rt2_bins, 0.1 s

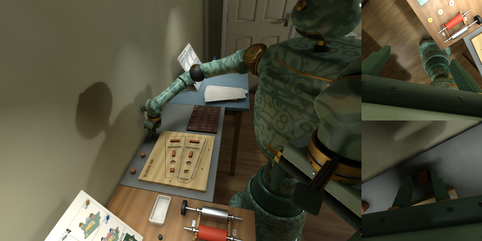R 513 -521 32, 16 -21 -97, -80 -60 0, 34. L 451 291 443, 0 0 -100, 0 -100 0, 110. Base. Camera 678 357 762, -30 -74 -60, -90 43 -8

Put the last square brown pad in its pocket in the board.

0 128 128 127 128 128 128 177 128 128 128 128 128 128 0 128 128 128
